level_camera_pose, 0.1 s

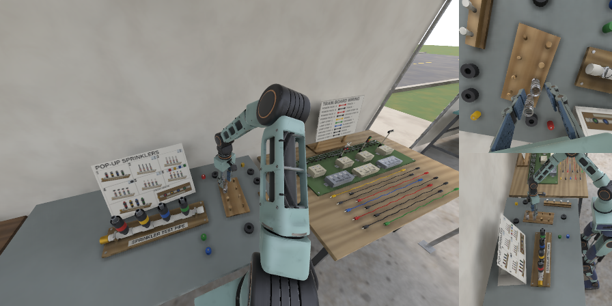R -24 648 566, -1 100 0, -67 0 -74, 50. Base. Camera 754, 0 62 78, 100 0 0
R494662392499600500433500426050 B500500500

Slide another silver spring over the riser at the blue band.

R494662392499600500432500426021
